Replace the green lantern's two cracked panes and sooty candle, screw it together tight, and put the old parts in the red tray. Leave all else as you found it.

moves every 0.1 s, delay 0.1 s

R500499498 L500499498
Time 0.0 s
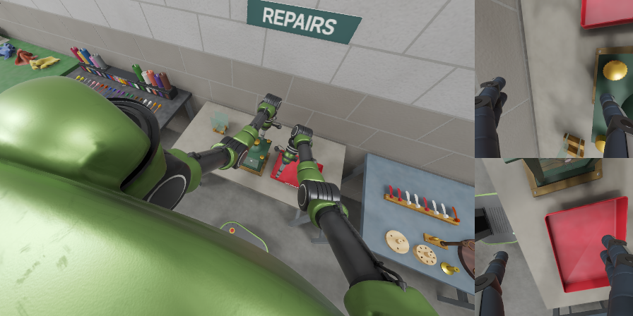C562 R565706348500600500554500584126t500425646i512574647m488574647e563625280 L547693407526588540453548426126t500575645i512426647m488426647e494631324

R500497498 L500497498
R500493498e501490503 L500493498e502491503
R500489498e501487503 L500489499e502488503
R500490498e501486503 L500490499e502487503
Re501490503
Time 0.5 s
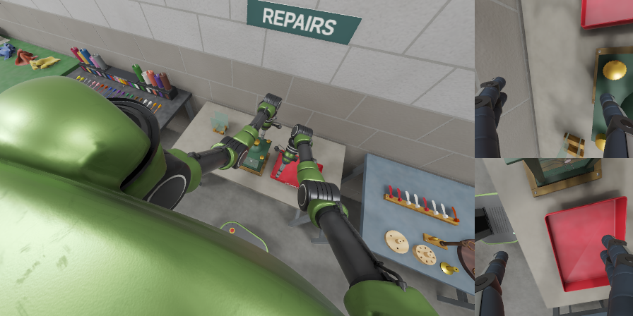C562 R565706348500600500554500584126t500425646i512574647m488574647e563625280 L547693407526588540453548426126t500575645i512426647m488426647e494631324

hold
R500498498
hold
L500498498
hold
Rt500501500i500499500m500499500 L500498498t500498500i500502500m500502500
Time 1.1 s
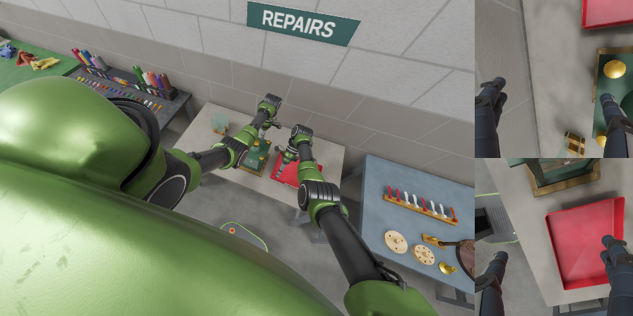C562 R565706348500600500554500584126t500425646i512574647m488574647e563625280 L547693407526588540453548426126t500575645i512426647m488426647e494631324

R504499508505504497500t500510500i500490500m500490500 L504490503503504498500t500490500i500510500m500510500
R509501522512511492500t500512500i500488500m500488500 L511477511506510496500t500488500i500512500m500512500
R516499529515521487500t500511499i500489499m500489499 L519461518511518493500t500489500i500511500m500511500
R522496528515530482500t500510499i500490499m500490499 L524449522514525491500t500489500i500511500m500511500
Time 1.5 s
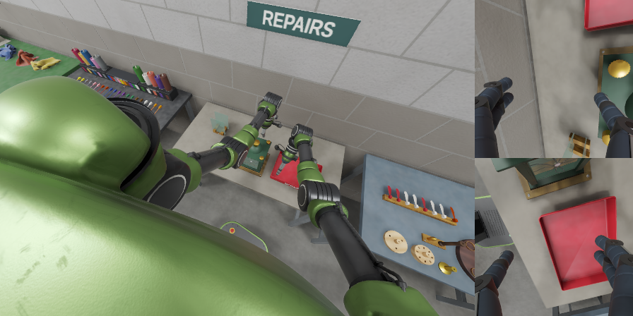C562 R567706352504600506558493581111t500435646i512563647m488563647e563625280 L549690409530586541450551430111t500565646i512437647m488437647e494631325

R525491520512538481500t500511500i500489500m500489500 L525441521517532491500t500489500i500511500m500511500
R525487511509543481500t500512500i500488500m500488500 L524437518520537492500t500489500i500511500m500511500
R522483504508547483500t500512500i500488500m500488500 L520438512522540494500t500489500i500511500m500511500
R519482499508548486500t500512500i500488500m500488500 L514443506523542497500t500489500i500511500m500511500
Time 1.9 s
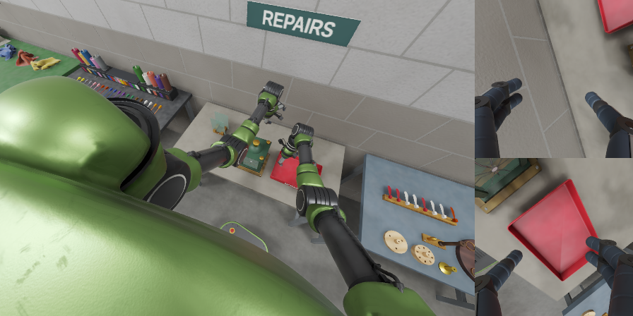C562 R574704358527596511580471552085t500448646i512550647m488550647e562628277 L557673416551575542437566459086t500552646i512449647m488449647e494630326

R514480496508549489500t500512500i500488500m500488500 L507451498523543500500t500489500i500511500m500511500
R510480493509550492500t500512500i500488500m500488500 L500460491523543504500t500494500i500505500m500505500
R504480492509550495500t500512500i500488500m500488500 L492472484523543507500t500500499i500501500m500501500
R500480491510550497500t500512500i500488500m500488500 L485482479523543510500t500494499i500505499m500505499
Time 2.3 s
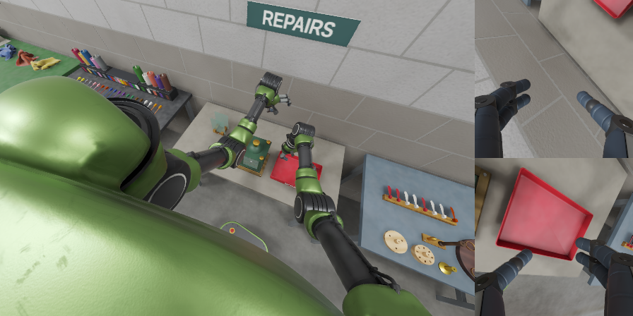C562 R579698358542591501591458504057t500463646i512536647m488536647e561633272 L559658416568566532429570506065t500541646i512459647m488459647e492631325

R495480490510550500500t500506499i500495499m500495499 L478494473522542514500t500478495i500517497m500517497
R490480491511550503500t500501500i500499500m500499500 L471503469521542517500t500498500i500501500m500501500
R486481492511549507500t500503500i500498500m500498500 L464514464519541520500i500497501m500497501
R482480494512549509500t500519495i500485497m500485497 L458522461518540522500i500493501m500493501
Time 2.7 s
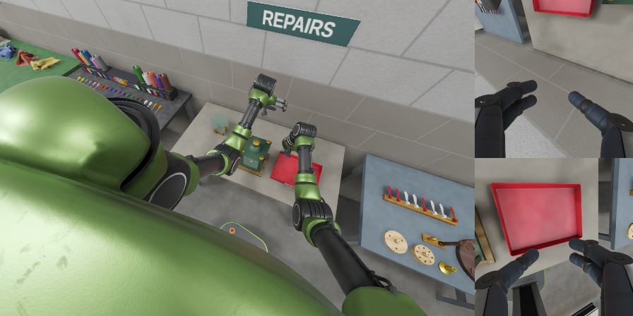C562 R578692355539591489579460454042t500470645i512529646m488529646e560637268 L553656408569570516433554552048t500532644i512467646m488467646e487637320

R479480496513548512500t500504500i500496500m500496500 L453528460516537523500
R476478498514547515500t500512497i500490498m500490498 L451532459514535523500
R475479499513543516500t500493502i500504501m500504501 L449533459512532523500
R476479501512537516500i500504501m500504501 L448534458510530523500
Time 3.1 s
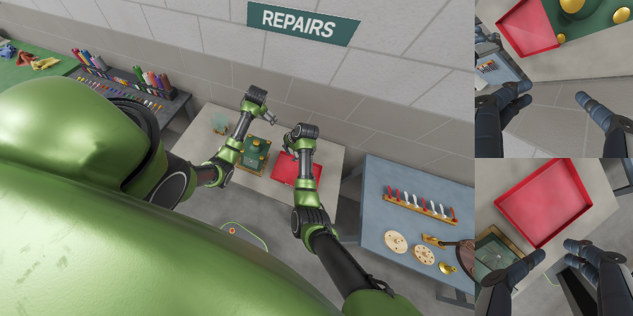C561 R572686354521597486550477416022t500481643i512520645m488520645e559640263 L539665396555583504450529582060t500539645i512462646m488462646e481645310

R480483502509528514500 L448534458508527523500
R486487502507520510500 L448533458507526523500
R491492501504512507500 L448532458506525522500
R496495500 L447531458505524522500
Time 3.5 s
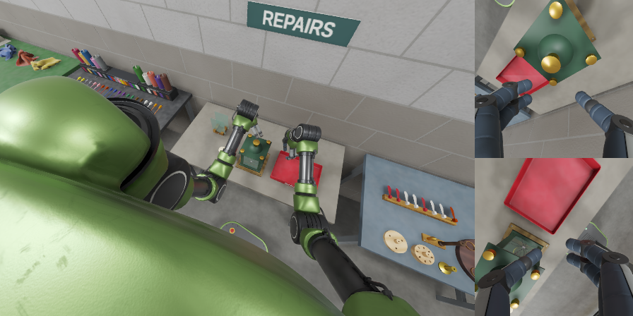C561 R565682356504600492525491403033t500475645i512525646m488525646e558643259 L523675384534594499471511595060t500539645i512462646m488462646e473651297

L448528458503523521500
R500498499501501500500 L450525459502521521500
R500499498 L457520464502518518500
L465516470501514514500
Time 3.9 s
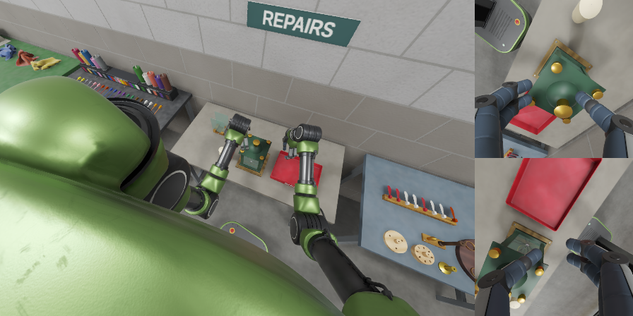C561 R565681356501600493521493403033t500474645i512525646m488525646e558643258 L507684372512599497493504600060t500539645i512462646m488462646e466655283

L476510478501510510500
L484506485500506507500
L491503491
hold
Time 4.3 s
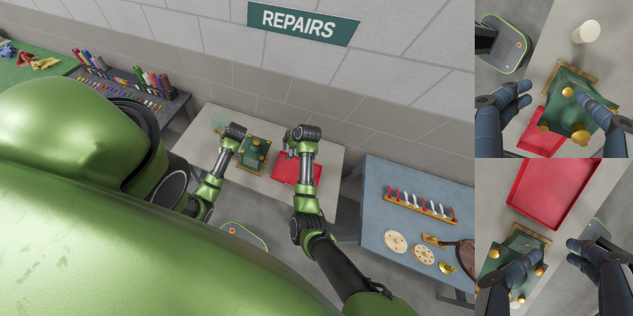C561 R565681356502600494521493402033t500474645i512525646m488525646e558643258 L499688366501600498504502600060t500539645i512462646m488462646e462655275

hold
R500499499
hold
L500499499
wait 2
R500499498
R500499497 L500499498
hold
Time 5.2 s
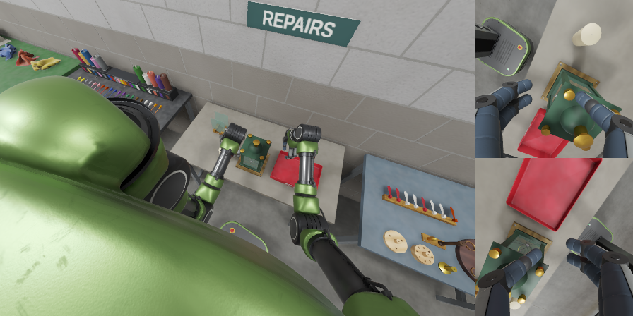C561 R565681356502600494521493402033t500474645i512525646m488525646e558643258 L498688365500600497504503600060t500539645i512462646m488462646e461655274

hold
hold
hold
B500501499
B498507496
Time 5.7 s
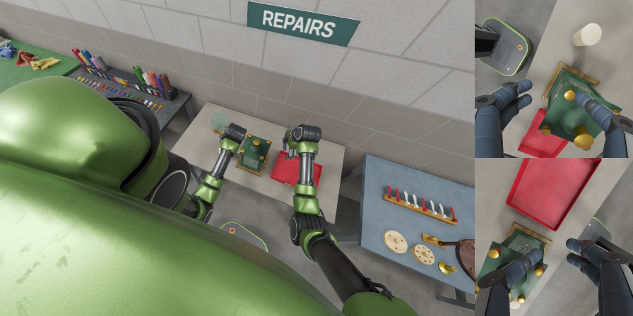C561 R565681356502600494521493402033t500474645i512525646m488525646e558643258 L498688365500600497504503600060t500539645i512462646m488462646e461655274

L500499499 B495518490
B492531483
B489541477
B487550472
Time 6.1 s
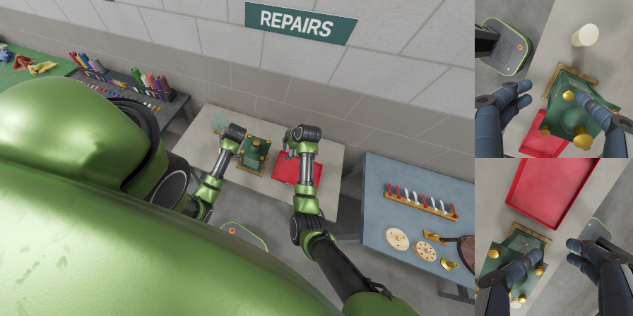C561 R563681356501600494521494402033t500474645i512525646m488525646e555643259 L497688365499600497504503600060t500539645i512462646m488462646e458655274

B486556469
B485560467
B485561466
B485560466
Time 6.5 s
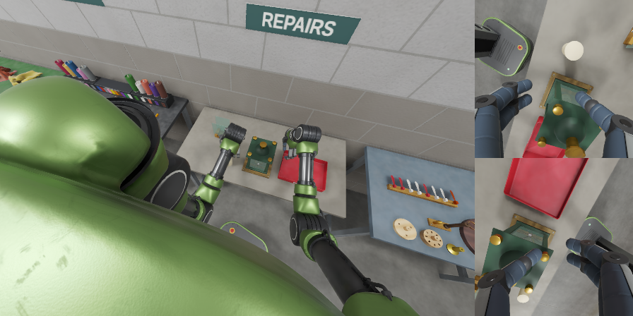C561 R565681356502600494521493402033t500474645i512525646m488525646e559643258 L498688365500600497504503600060t500539645i512462646m488462646e462656274

B486556468
B488549472
B490541477
B492532482
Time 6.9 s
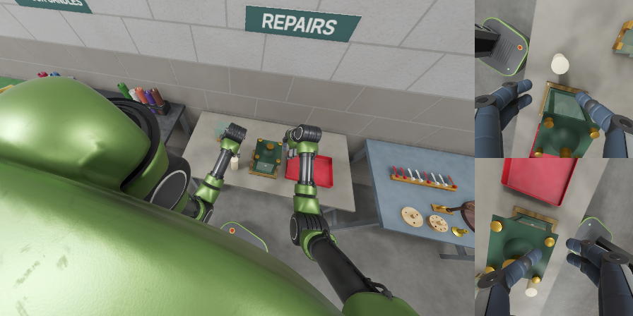C561 R565681356502600494521493402033t500474645i512525646m488525646e558643258 L499688365500600497504503600060t500539645i512462646m488462646e461655274

B494521488
hold
hold
hold
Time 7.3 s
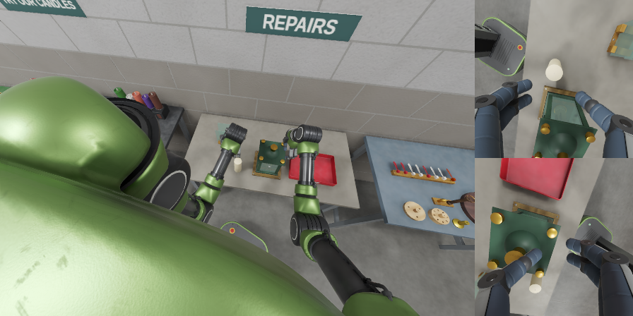C562 R566681355502600493521493402033t500474645i512525646m488525646e560643257 L500688364500600497504503600060t500539645i512462646m488462646e463655273

R502499498
hold
hold
hold
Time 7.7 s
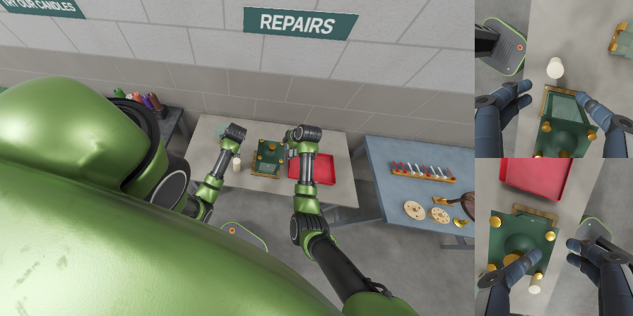C561 R564681356501600494521493402033t500474645i512525646m488525646e557643258 L498688365500600497504503600060t500539645i512462646m488462646e460655274

L499499499
hold
hold
L502515498
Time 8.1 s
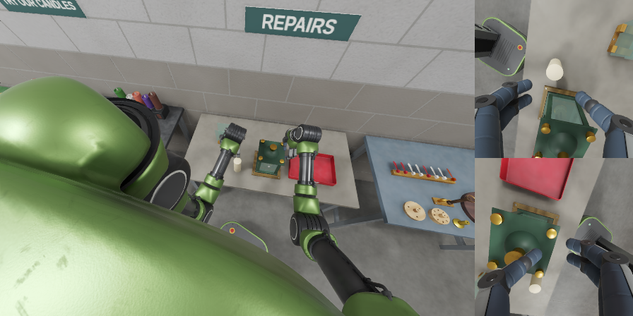C561 R565681356502600494521493402033t500474645i512525646m488525646e559643258 L498688365500600497504503600060t500539645i512462646m488462646e462655274

L502532498
L502551498
L502560499
L502563498
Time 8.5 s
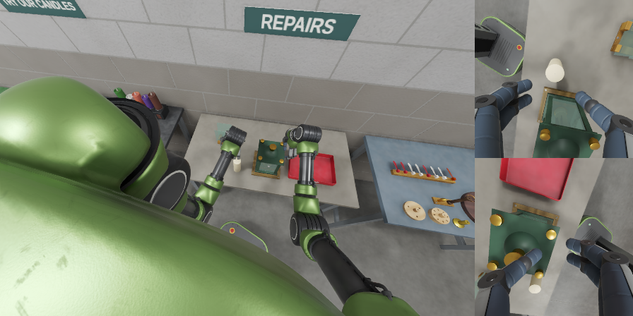C561 R565681356502600494521493402033t500474645i512525646m488525646e558643258 L499695365500600497504503600060t500539645i512462646m488462646e460655272

L503560498
L503551498
L502542498
L501534499
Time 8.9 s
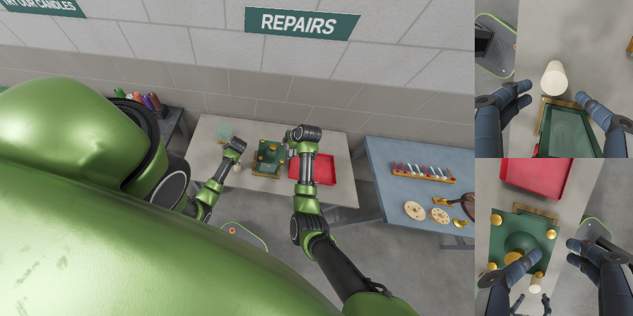C561 R565681356502600494521493402033t500474645i512525646m488525646e558643258 L500714365500600497504503600060t500539645i512462646m488462646e460655271

L500527499
L500518499
hold
hold
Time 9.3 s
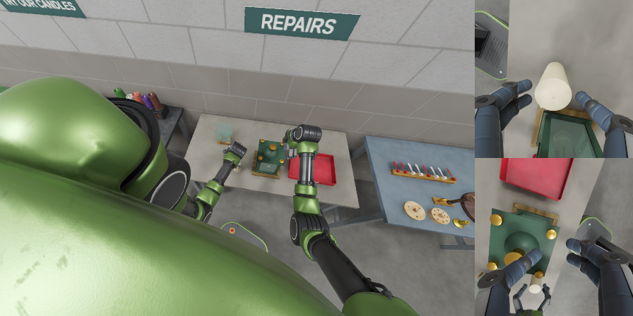C561 R565681356502600494521493402033t500474645i512525646m488525646e558643258 L500723365500600497504503600060t500539645i512462646m488462646e460655272

hold
hold
Lt500496500i500504500m500504500
Lt500488500i500512500m500512500
Lt500488500i500512500m500512500
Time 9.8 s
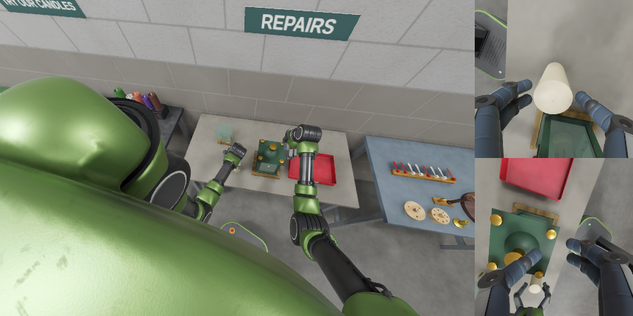C561 R565681356502600494521493402033t500474645i512525646m488525646e558643258 L500724365500600497504503600059t500539645i512462646m488462646e460655272

Lt500499500i500501500m500501500
Lt500494499i500505499m500504499
Lt500488497i500510498m500508498
Lt500483495i500514497m500513497
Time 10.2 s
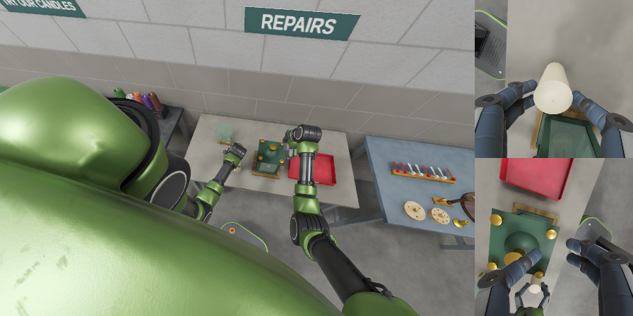C561 R565681356502600494521493402033t500474645i512525646m488525646e558643258 L500724365500600497504503600045t500531645i512469647m488470646e460655272

L499501499i500514497
L498500499t500484496i500515497m500512498
L498489500t500485496m500512497
L500477503
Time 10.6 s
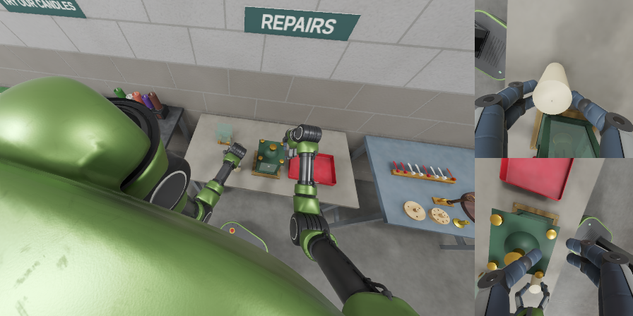C561 R565681356502600494521493402033t500474645i512525646m488525646e558643258 L500724365500600497504503600040t500528645i512470647m488473646e460655272

L504473518i500515496
L509476535
L513485553500499500500
L515491564500498500500
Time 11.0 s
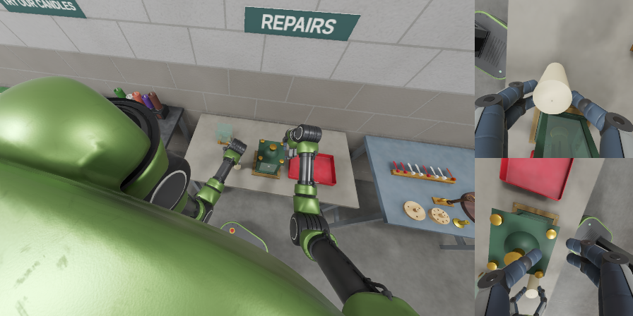C561 R565681356502600494521493402033t500474645i512525646m488525646e558643258 L500718369500600497504503600040t500528645i512470647m488473646e462655275

L516495570
L517497572500498500500
L516497570501498500500
L515498565501498500500
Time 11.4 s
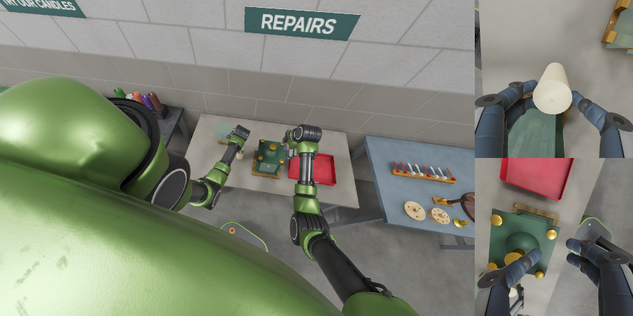C561 R565681356502600494521493402033t500474645i512525646m488525646e558643258 L505717389500600496502504600040t500528645i512470647m488473646e470652294

L512503553
L509509540501499500500
L506516524
L503519511
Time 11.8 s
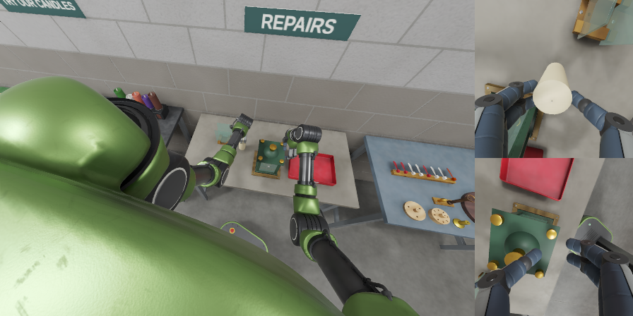C562 R565681355502600494521493402033t500474645i512525646m488525646e558643257 L509718407500600497501503600040t500528645i512470647m488473646e477644312

L501518503
L500515500
hold
hold
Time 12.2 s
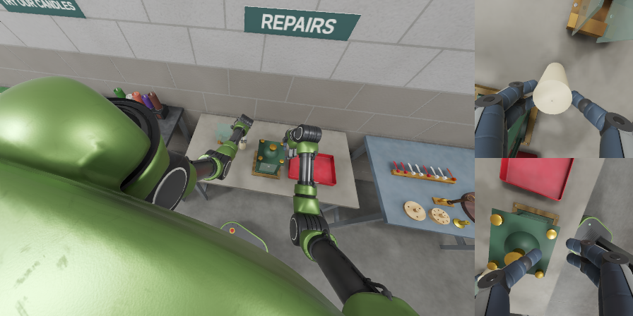C562 R564681355502600494521493402033t500474645i512525646m488525646e558643257 L509724410500600497500503600040t500528645i512470647m488473646e478641317

hold
L500502497
hold
hold
L500499499
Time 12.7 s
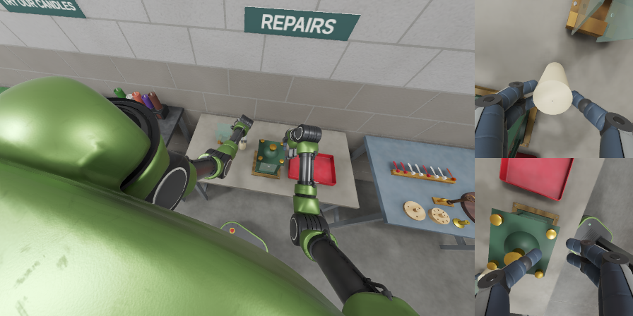C561 R565681356502600494521493402033t500474645i512525646m488525646e558643258 L509725411500600497500503600039t500528645i512470646m488473646e479641318

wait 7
Lt500489498i500511498m500508499
Lt500497500i500503500m500502500
Lt500501500i500499500m500499500
Lt500502500i500498500m500498500
Lt500503500i500497500m500497500
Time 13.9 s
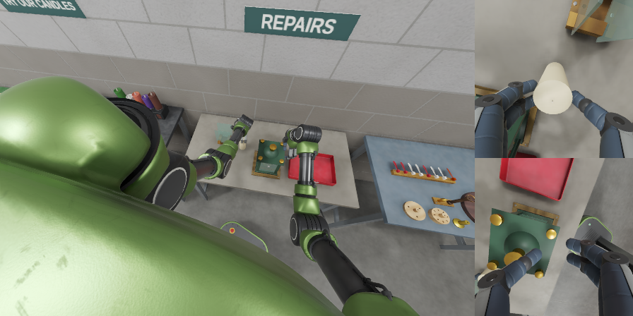C561 R565681355502600494521493402033t500474645i512525646m488525646e558643258 L509724411500600497500503600043t500530645i512469647m488472646e479641318

Lt500504500i500496500m500495500
Lt500508500i500493500m500492500
Li500495500m500493500
hold
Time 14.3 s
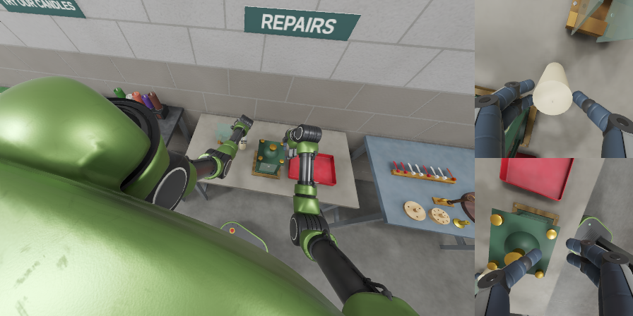C561 R565681355502600494521493402033t500474645i512525646m488525646e558643257 L509725410500600497500503600054t500536645i512464647m488466646e479641318

hold
L500494498
L501481497m500499500
L504465495500501500500
L515451488499504500500
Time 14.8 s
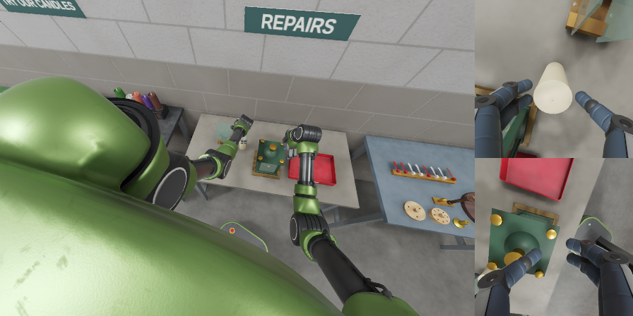C561 R565681355502600494521493402033t500474645i512525646m488525646e558643258 L509723410500600497500503600059t500539645i512462647m488463646e478641317

L527444480499508500500
L538442473498511500500
L544442470498512501500
L546443469498513501500
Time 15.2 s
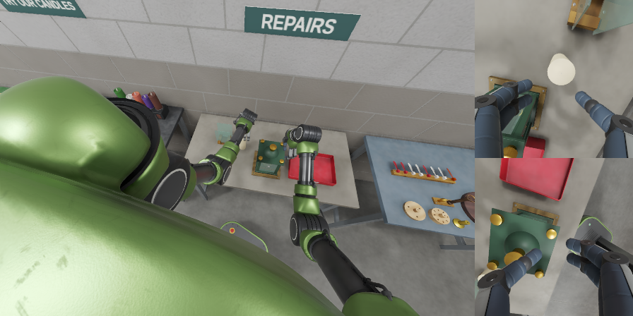C561 R565681355502600493521493402033t500474645i512525646m488525646e558643258 L516708406500600497506503600059t500539645i512462647m488462646e479644312

L546444469498513501500
L544447470498513500500
L540452473498511500500
L532461478498509500500
